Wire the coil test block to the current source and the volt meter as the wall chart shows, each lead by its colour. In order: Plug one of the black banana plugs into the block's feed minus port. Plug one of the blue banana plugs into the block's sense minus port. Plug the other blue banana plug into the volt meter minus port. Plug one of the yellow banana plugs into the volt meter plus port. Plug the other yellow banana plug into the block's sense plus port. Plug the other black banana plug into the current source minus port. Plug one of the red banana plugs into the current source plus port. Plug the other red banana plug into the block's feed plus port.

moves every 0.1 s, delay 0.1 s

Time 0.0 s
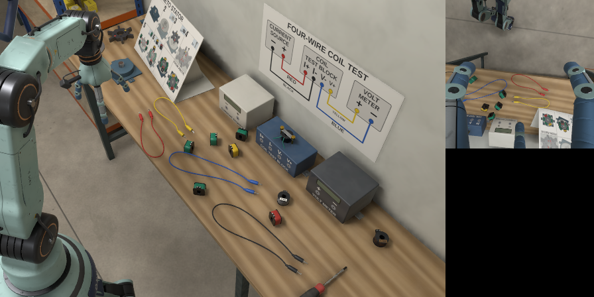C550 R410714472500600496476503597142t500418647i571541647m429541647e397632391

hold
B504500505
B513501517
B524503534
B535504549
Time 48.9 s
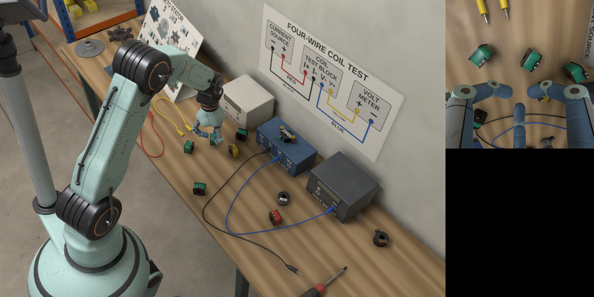C550 R486773491503600499600497496025t500480633i518510632m482510633e452652436

R456500538501511501500
R460500535501510501500
R468501528501508502500
R477501520501505502500
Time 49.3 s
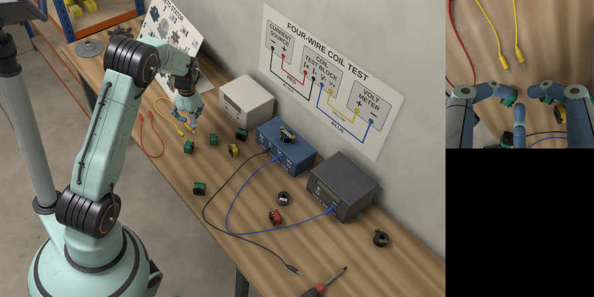C550 R467773508502600500598498479025t500480633i518510632m482510633e445655444

R487503511500503501500
R495505505
R498505502
hold
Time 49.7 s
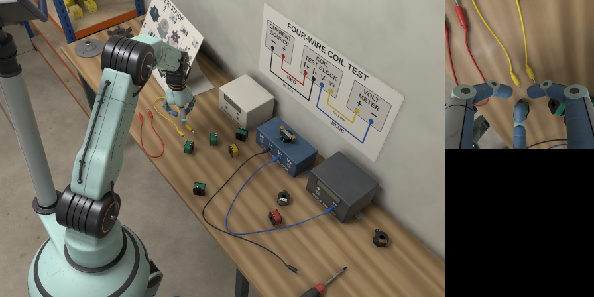C550 R460774514500600499596500473025t500480633i518510632m482510633e442657448

hold
hold
R502503505500502500500
R503507510500503500500
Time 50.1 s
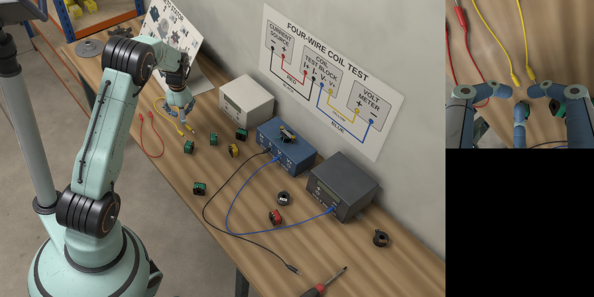C550 R460775514500600500596500473025t500480633i518510632m482510633e442658448

R503514514501504500500
R502520514501504500500
R502526510
R501531504500501500500
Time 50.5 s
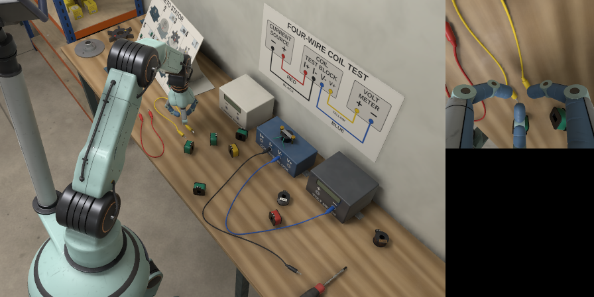C550 R461782519500600500595500468025t500480633i518510632m482510633e444663453

R500529501
R500523500
R500516500
R500510500t500505500i496497500m505498500
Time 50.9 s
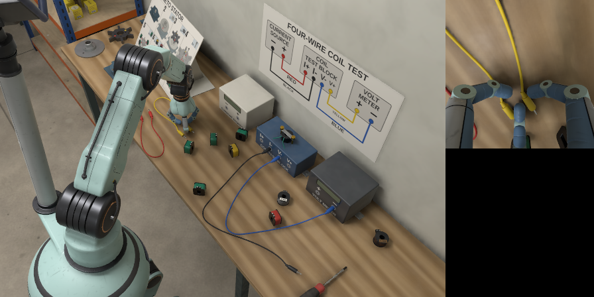C550 R461793520500600500595500467025t500480633i518510632m482510633e445670458

hold
R500501500t500505500i496498500m505497500
Rt500504500i496498500m504497500
Rt500504500i496498500m504497500
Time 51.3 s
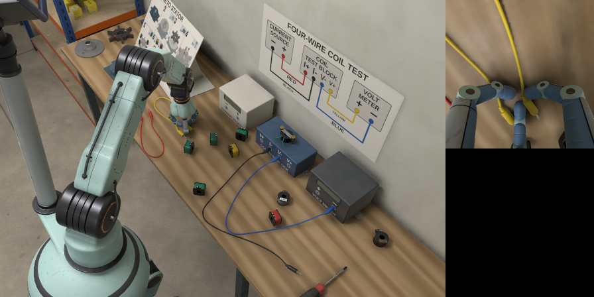C550 R461795520500600500595500467015t500485632i514508633m487508632e445672459

Rt500504500i496498500m504498500
Rt500504500i496498500m500501500
Rt500504500i501500500m499501500
Rt500504500i501501500
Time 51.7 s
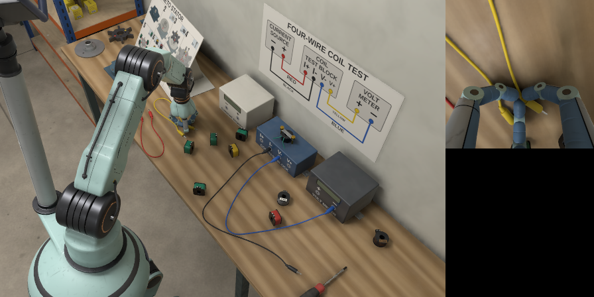C550 R462795520500600500595500467007t500490633i511506633m489506632e445672459

Rt500505500
Rt500505500
Rt500505500
Rt500505500
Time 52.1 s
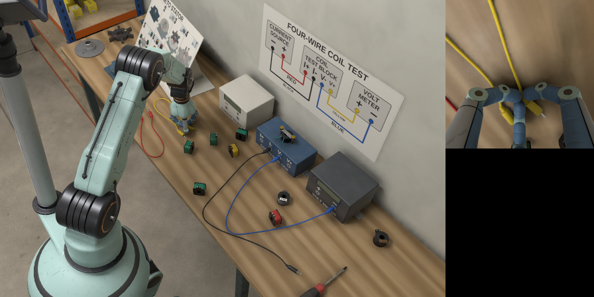C550 R461795520500600500595500467006t500495633i512508633m488506632e445672459

Rt500504497i494496496m506497496
Rt500513488i482488484m519489484
Rt500521479i473482470m527484471
R500499500t500522477i472481466m527484468
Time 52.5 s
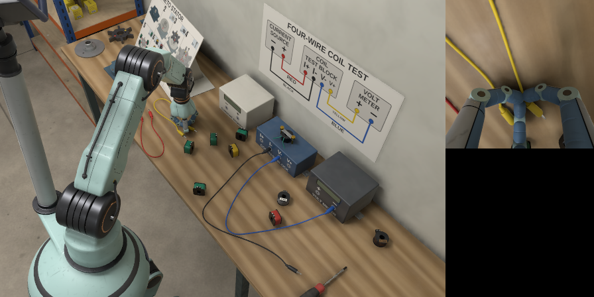C550 R461795520500600500595500467000t500498631i509508631m492505630e445672459

R500497500
R500495500t500521479i474482469
R500490500t500520481m527487470
R500485500t500518484i477483475m524489475
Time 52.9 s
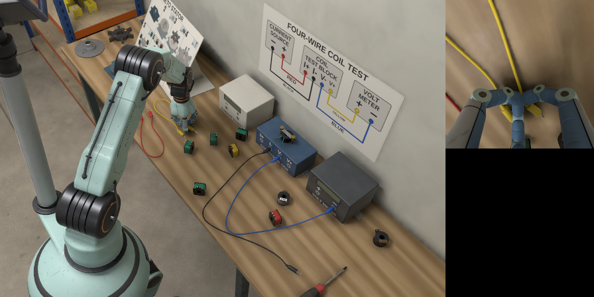C550 R462794520500600500595500467000t500501629i507507629m492501630e445671458

R499479500t500515487i480485480m522491480
R499474500t500512491i483487485m519493485
R500472499t500513490i482486484m520493484
R501471499t500516486i479485479m523492478
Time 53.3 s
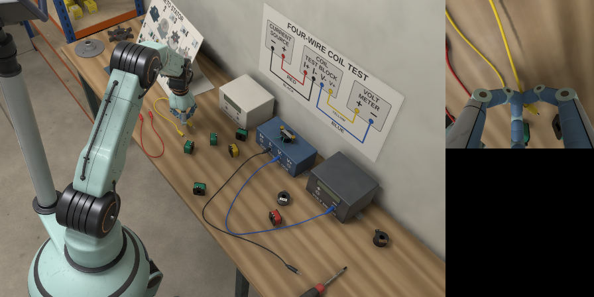C550 R461784520500600500595500467000t500500631i507507631m491500631e444666455

R500475500
R500482500i479484478
R500490500
hold
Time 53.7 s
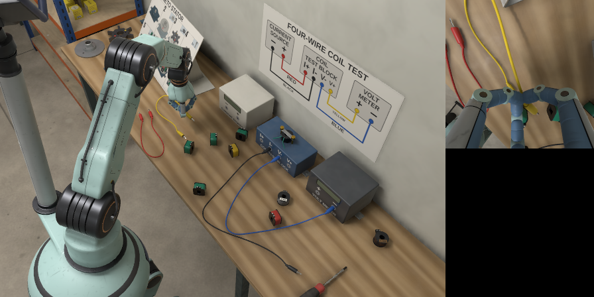C550 R461774520500600500595500467000t500500631i507508631m491500631e443661451

hold
hold
R500503500
R500507500
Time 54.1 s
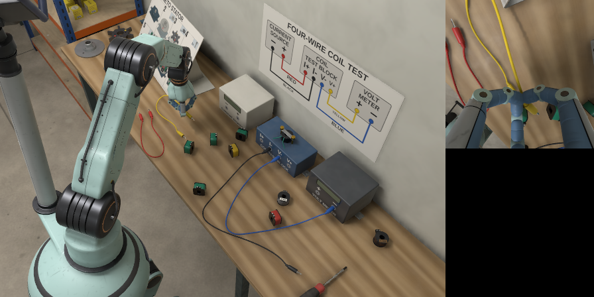C550 R461774520500600500595500467000t500500631i507508631m491500631e443661451

R500514500
R501520500
R501526500
R500530500
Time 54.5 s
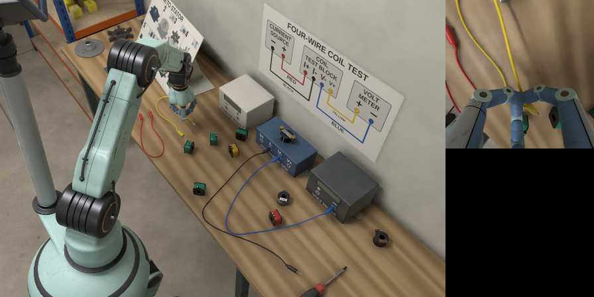C550 R462781520500600500595500467000t500500631i507508631m491500631e443663453

R500527500
R500523500
R500516500
R500509501
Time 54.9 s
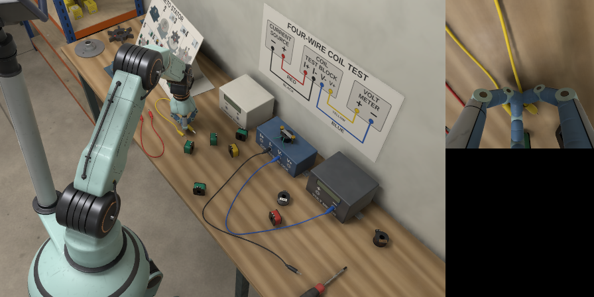C550 R462792520500600500595500467000t500500631i507508631m491500631e445670457

R499504500
hold
R500500500
hold
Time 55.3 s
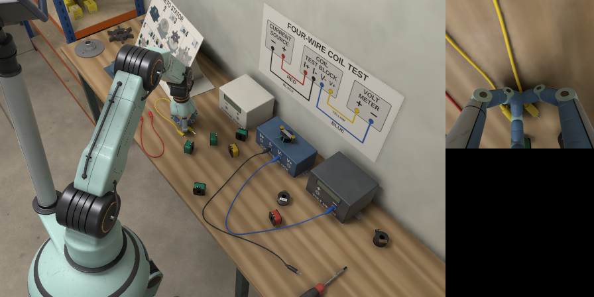C550 R461794520500600500595500467000t500500631i507508631m491500631e445671458

Ri479485479m523491479
Rt500509491i484488485m517494485
Rt500495498i497495495m505501495
Rt500484502i506500501m495506501
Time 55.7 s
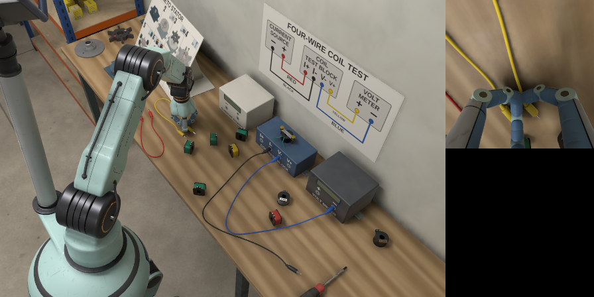C550 R461794520500600500595500467000t500500631i507507631m490500631e445671458

Rt500483503i508502502m493507502
Rt500484503i507503502
Rt500494500i504502501m497505501
Rt500500499i501501500
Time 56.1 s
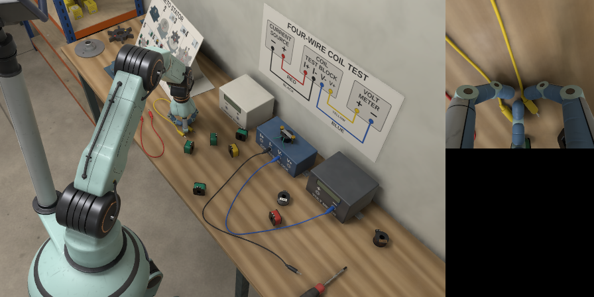C550 R461794520500600500595500467018t500481633i515508632m485506633e445671458

R500499500t500499500i503502500m497504500
R500496500
R500491499
R500481495t500499500
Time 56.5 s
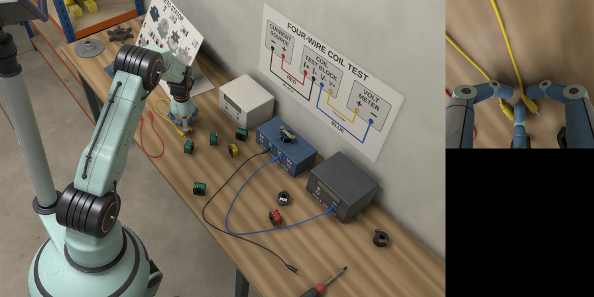C550 R461793520500600500595500467024t500480633i517510632m483510633e445671458

R501472491500499500500
R502467485500498500500
R503468481499498500500
R502475486
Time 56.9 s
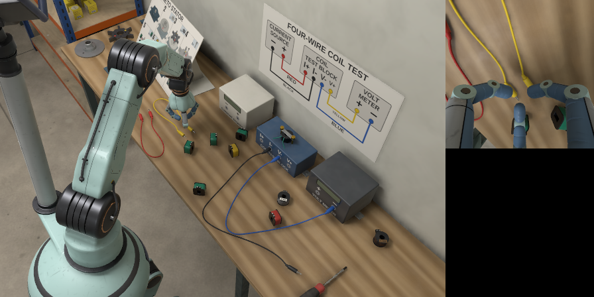C550 R462780515500600501595500469025t500480632i518510632m482510633e444662452

R501486494499499500500
hold
R500499500
hold
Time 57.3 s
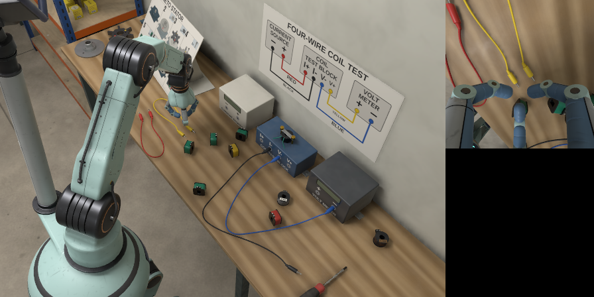C550 R462775512500600500596500470025t500480632i518510632m482510633e443657447

hold
R500503506
R499507511
R498514515501501500500
R498521517
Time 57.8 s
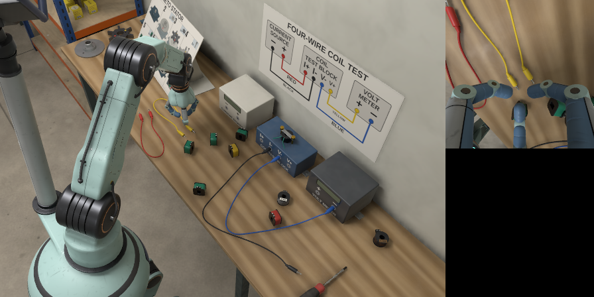C550 R462776514500600499596500470025t500480632i518510632m482510633e443659449

R499527512
R500530505
R500528501
R500524500
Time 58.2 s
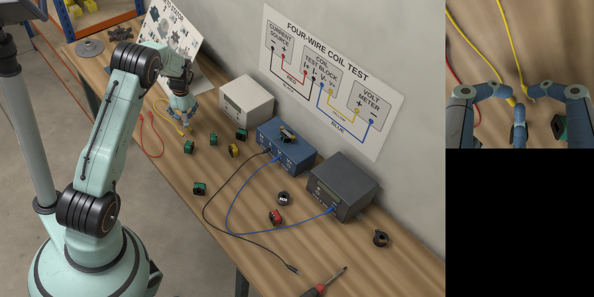C550 R462787519500600500595500470025t500480632i518510632m482510633e445667456

R500517500
R500510500t500505500i496498500m504498500
hold
Rt500505500i496498500m504498500
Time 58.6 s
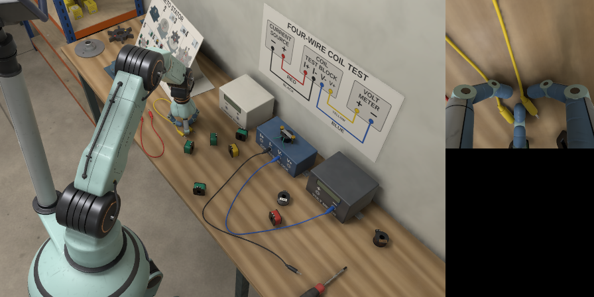C550 R462795519500600500595500470024t500481632i518510632m483510632e445672459

Rt500504500i496497500m504498500
Rt500503500i496497500m504498500
Rt500504500i496497500m504498500
Rt500504500i496498500m499500500
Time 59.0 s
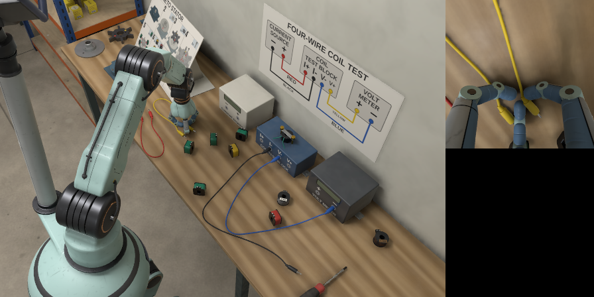C550 R462795519500600500595500470013t500487632i513507633m487507632e445672459

Rt500504500i500501500
Rt500504500m499501500
Rt500504500
Rt500505500
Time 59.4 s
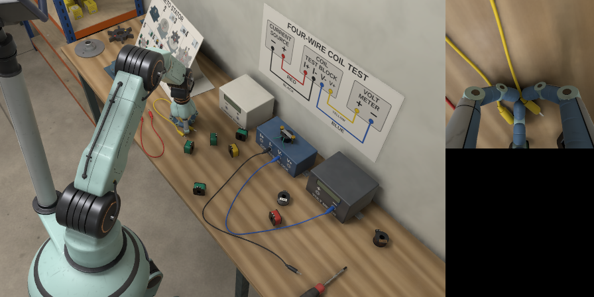C550 R462795519500600501595500470009t500491632i512507633m487507632e445672459

R500501500t500505500
Rt500505500
Rt500503500
Rt500509493i487491490m513492491
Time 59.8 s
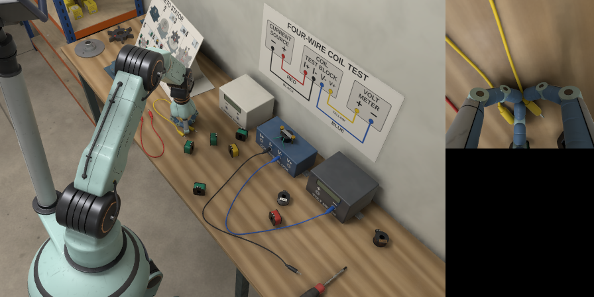C550 R462795519500600501595500470007t500496633i512508633m487508632e445671459

Rt500518483i476484476m524486477
Rt500520480i473482471m526485473
R500497500t500516486i478485479m520488481
R500494500t500512490i483487485m516491486
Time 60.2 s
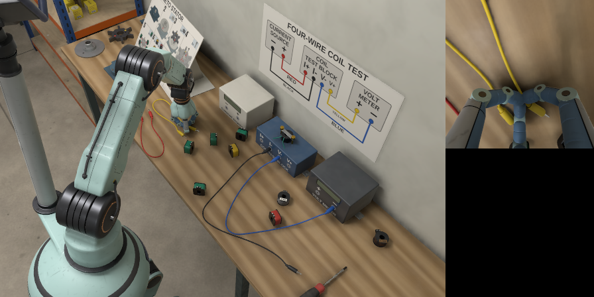C550 R462795519500600500595500470000t500500630i507507630m492505630e445672459

R500490500t500509493i487489489m513493490
R500485500t500510493
R500479500
R500474500
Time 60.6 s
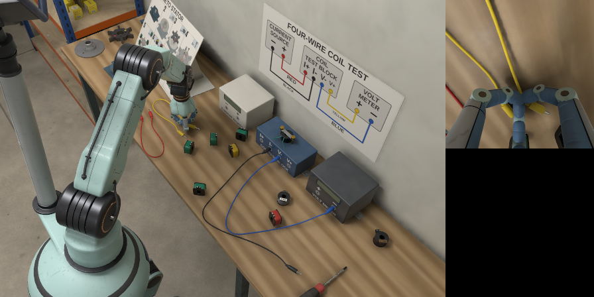C550 R462791519500600501595500470000t500500631i507507631m492504630e445669457

R500471500i486489488m514493489
R500471500t500511492
R500475500
R500482499
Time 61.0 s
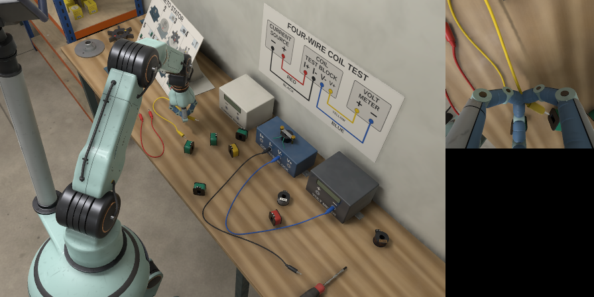C550 R462779519500600501595500470000t500500631i507507632m492504631e443663452

R500490500t500512490i484488485m516492486
Rt500515487i481486481m519490482
Rt500517485i478484478m521489479
hold
